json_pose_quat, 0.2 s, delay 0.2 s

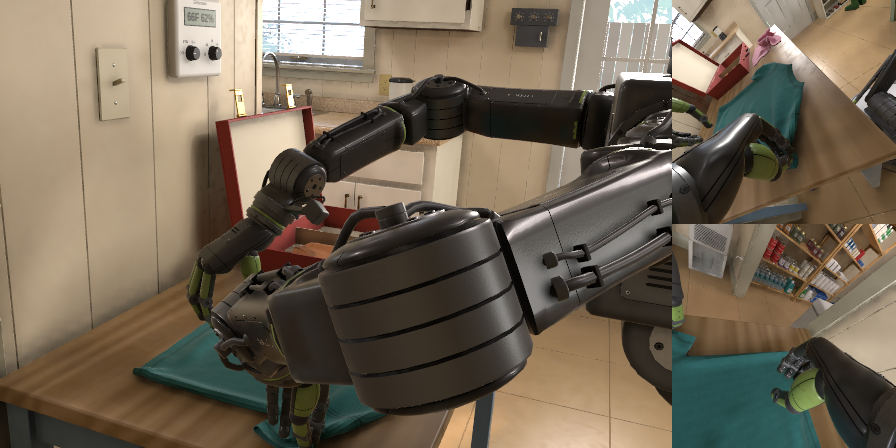R 558 86 83, 2 2 -100, 64 77 3, 23, tips 15 28 125, 21 66 125, 4 66 125, -12 67 121, -27 68 109. L 375 212 21, 0 -3 -100, -9 100 -3, 0, tips 16 -44 122, 22 -55 126, 4 -54 124, -13 -50 122, -27 -52 109. Base. Camera 114 803 461, 36 -89 -27, -92 -38 4
{"right": {"position": [0.558, 0.086, 0.083], "rotation": [0.005, 0.342, 0.940, 0.013], "gripper": 0.023, "thumb": [0.015, 0.028, 0.125], "index": [0.021, 0.066, 0.125], "middle": [0.004, 0.066, 0.125], "ring": [-0.012, 0.067, 0.121], "little": [-0.027, 0.068, 0.109]}, "left": {"position": [0.375, 0.212, 0.021], "rotation": [0.001, 0.046, -0.999, 0.014], "gripper": 0.000, "thumb": [0.016, -0.044, 0.122], "index": [0.022, -0.055, 0.126], "middle": [0.004, -0.054, 0.124], "ring": [-0.013, -0.050, 0.122], "little": [-0.027, -0.052, 0.109]}, "base": [0.000, 0.000, 0.000]}

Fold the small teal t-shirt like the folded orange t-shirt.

{"right": {"thumb": [0.015, 0.027, 0.125], "little": [-0.027, 0.069, 0.109]}, "left": {"position": [0.351, 0.206, 0.021], "rotation": [0.001, 0.046, -0.999, 0.013], "thumb": [0.017, -0.056, 0.117], "index": [0.021, -0.047, 0.122], "middle": [0.005, -0.052, 0.123]}, "base": [0.024, 0.005, 0.002]}
